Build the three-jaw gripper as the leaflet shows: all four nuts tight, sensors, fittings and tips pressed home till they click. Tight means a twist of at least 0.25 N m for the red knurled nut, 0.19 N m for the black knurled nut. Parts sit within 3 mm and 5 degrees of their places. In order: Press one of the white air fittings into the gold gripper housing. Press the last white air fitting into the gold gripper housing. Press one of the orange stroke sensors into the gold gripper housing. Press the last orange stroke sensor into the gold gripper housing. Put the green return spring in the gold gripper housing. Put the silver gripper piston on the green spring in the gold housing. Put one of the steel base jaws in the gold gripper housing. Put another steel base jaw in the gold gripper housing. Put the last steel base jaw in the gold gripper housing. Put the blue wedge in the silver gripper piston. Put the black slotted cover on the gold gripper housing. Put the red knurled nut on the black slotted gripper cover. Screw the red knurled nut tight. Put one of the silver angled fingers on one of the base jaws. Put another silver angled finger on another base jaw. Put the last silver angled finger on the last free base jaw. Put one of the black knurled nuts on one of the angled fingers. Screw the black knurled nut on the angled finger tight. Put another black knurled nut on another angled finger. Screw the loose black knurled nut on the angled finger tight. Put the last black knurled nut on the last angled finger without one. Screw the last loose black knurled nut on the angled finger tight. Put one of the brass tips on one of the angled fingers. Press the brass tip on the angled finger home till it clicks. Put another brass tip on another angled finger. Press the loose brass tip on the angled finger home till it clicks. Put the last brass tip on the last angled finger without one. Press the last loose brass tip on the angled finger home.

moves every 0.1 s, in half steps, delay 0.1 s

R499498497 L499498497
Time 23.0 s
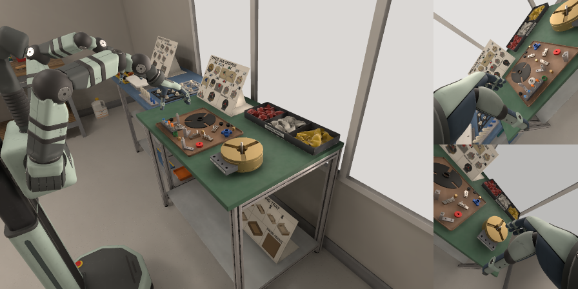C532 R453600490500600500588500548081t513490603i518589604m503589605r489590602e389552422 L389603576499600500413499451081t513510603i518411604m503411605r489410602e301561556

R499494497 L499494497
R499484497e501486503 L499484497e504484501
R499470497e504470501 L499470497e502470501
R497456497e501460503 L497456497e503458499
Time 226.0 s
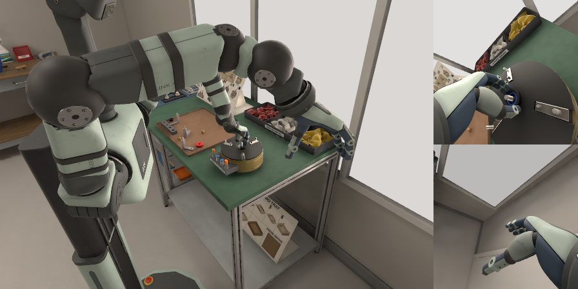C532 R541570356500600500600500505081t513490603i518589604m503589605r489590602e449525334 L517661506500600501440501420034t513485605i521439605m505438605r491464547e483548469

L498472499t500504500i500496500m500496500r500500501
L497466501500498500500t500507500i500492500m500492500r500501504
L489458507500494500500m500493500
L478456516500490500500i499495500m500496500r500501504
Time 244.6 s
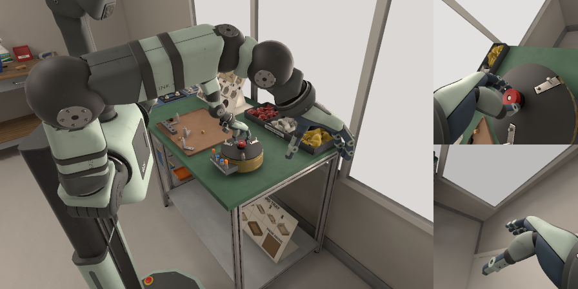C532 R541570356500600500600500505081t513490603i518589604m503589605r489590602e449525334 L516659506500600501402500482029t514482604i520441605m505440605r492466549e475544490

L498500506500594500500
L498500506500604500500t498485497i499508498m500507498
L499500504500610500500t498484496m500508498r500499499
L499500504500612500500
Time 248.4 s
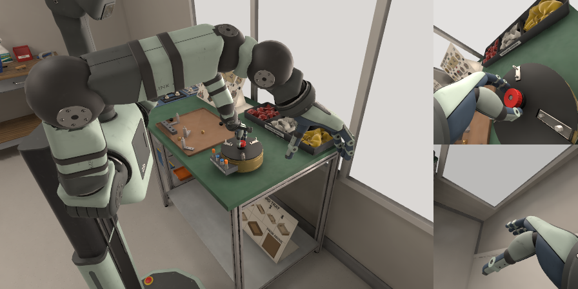C532 R541570356500600500600500505081t513490603i518589604m503589605r489590602e449525334 L516658507500600500471500404047t513490605i520431606m506431606r492466555e483548465

L498500499499390502500
L498502499499396502500
L498502499500418500500
L496500501500452500500
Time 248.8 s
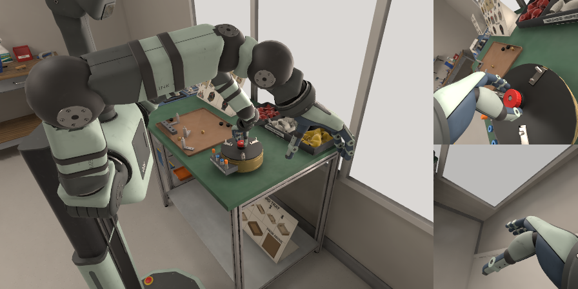C532 R541570356500600500600500505081t513490603i518589604m503589605r489590602e449525334 L517658507500600501551500414047t513490605i520431606m506431606r492466555e488556468

L496498501500478500500
L496498499
hold
hold
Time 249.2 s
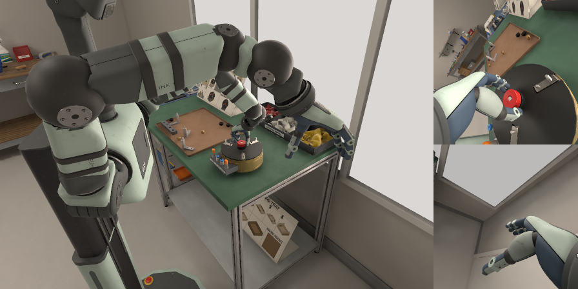C532 R541570356500600500600500505081t513490603i518589604m503589605r489590602e449525334 L517658507500600501570500428047t513490605i520431606m506431606r492466555e489559470

hold
L500500500500504500500t500496500i500502500m499504500
L498498499497510501500t500493500i500506500m499507500
L496498499497518501500t500490500i500509500m500506500
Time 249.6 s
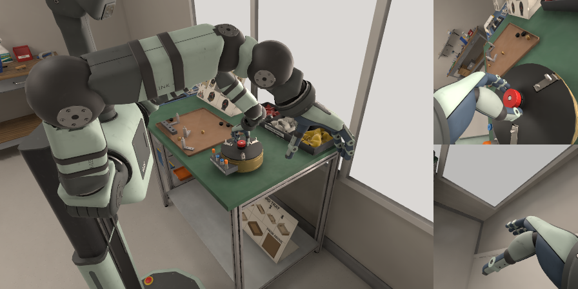C532 R541570356500600500600500505081t513490603i518589604m503589605r489590602e449525334 L517658507500600501569501427046t513490605i520431606m506432606r492466555e489559470

L497498501500526500500t500496500i500506500m500506500
L497498501501542498500t500496500i500506500m500505500
L497498501501560498500t500495499i500504499m500503499
L498500499500584500500t500482495i499510497m500507497r500500498
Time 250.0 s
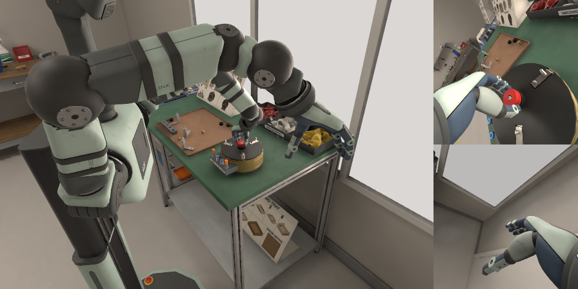C532 R541570356500600500600500505081t513490603i518589604m503589605r489590602e449525334 L517658507500600500546500411032t514484605i520439606m505439606r492466555e487555467

L498500499500600500500t500478494i499511497m500508497
L496498501500608500500m500509497r500500497
L495498503500610500500t500478493i499511497m500510496
L495498503498602499500t500476492i498512497m500511496r500500498
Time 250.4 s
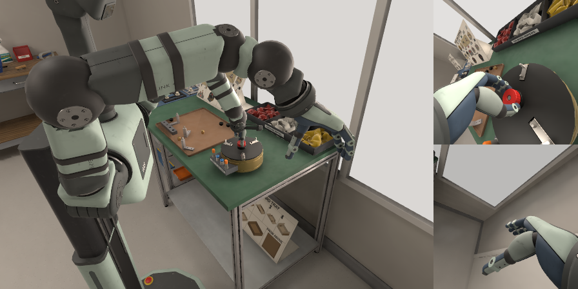C532 R541570356500600500600500505081t513490603i518589604m503589605r489590602e449525334 L517658506499600500482500402029t514481604i520440605m505440605r492466553e484549465

L495498503499598497500t500479493i498511497m500510496r500500498e484482549
L497498503501592498500t499480494m500509497r500500498
L497498503500586500500t499481495i499510498r500500498
L497498503500584500500t498482495r500500498
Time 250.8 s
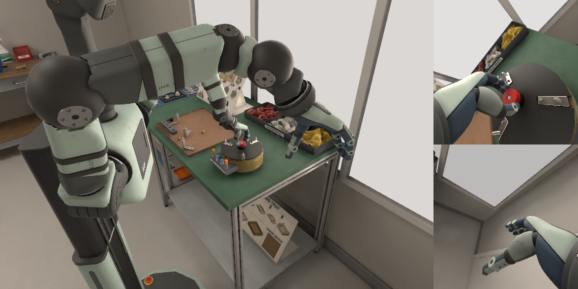C532 R541570356500600500600500505081t513490603i518589604m503589605r489590602e449525334 L517659506500600500421500439028t515481604i520440605m505440605r492466551e480544475

L497498503498588499500m500508498r500499498
L497498503498592499500t498484496i499509498
L499498504498598499500t499485496m500507498r500499499
L499500504500606500500i499508498r500499499
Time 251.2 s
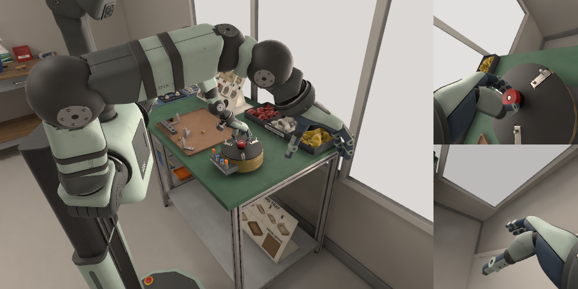C532 R541570356500600500600500505081t513490603i518589604m503589605r489590602e449525334 L516659506499600500400499500029t514481604i520440605m505439605r492465548e473546496

L499500504501612498500t499485496
L499498502498612499500
L499498502498610499500
L499498502500604500500t498483496i498508498r500499499
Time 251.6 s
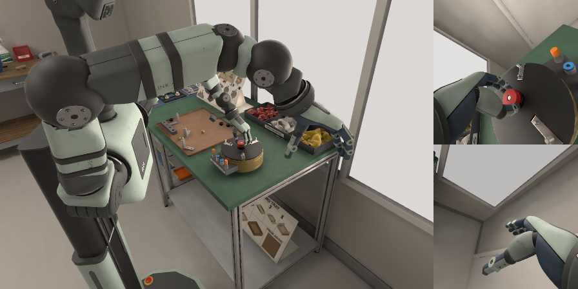C532 R541570356500600500600500505081t513490603i518589604m503589605r489590602e449525334 L516659506500600500431500572029t514482604i521441605m505440605r492464547e473554506

L499498502500580500500
L499498502500544500500t498482495i498509498m500508497
L499498502500520500500
hold
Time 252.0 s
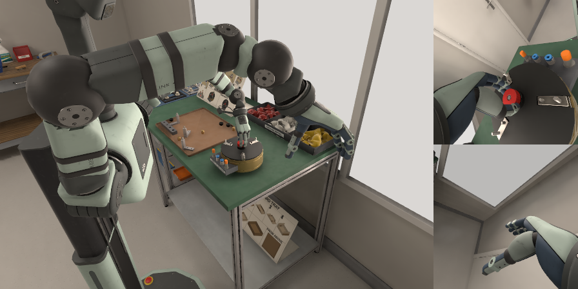C532 R541570356500600500600500505081t513490603i518589604m503589605r489590602e449525334 L516659506500600500482500598029t514481604i520440605m505439605r492463546e478564507

hold
Lt498483496
Lt499492498i499505499m500504499
L500498500502498501500t500501500i500499500m500500501
L500498500502488501500m500499500
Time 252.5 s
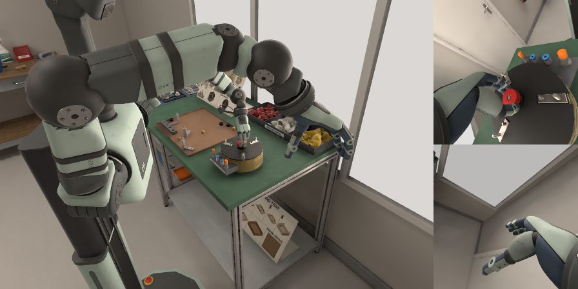C532 R541570356500600500600500505081t513490603i518589604m503589605r489590602e449525334 L516659507500600500484500599029t514481604i520440605m505439605r492463546e478564508

L499498502500476500500i500499500
L497498501500456500500t499500500i500499500m500499499
L497498501500434500500t500501500i500499500m500498500
L498498499502412501500t500506500i499495500m500495500r500500501
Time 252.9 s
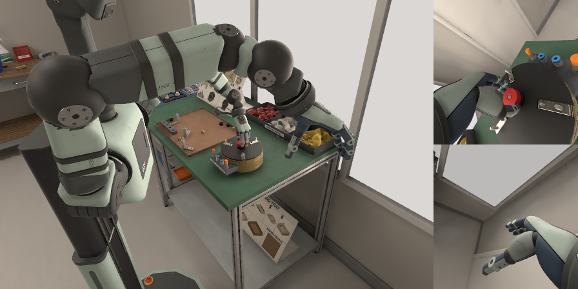C532 R541570356500600500600500505081t513490603i518589604m503589605r489590602e449525334 L517659507500600500460500592034t514483604i521437605m506437605r492463546e476561507

L496500499501398503500t500508500i499493500m500492500r500501504
L496498499500392500500t499506500i499495500m500495500r500503505
L498498499500392500500i500498500m500498500r500502505
L498498499500396500500m500501500r500501505
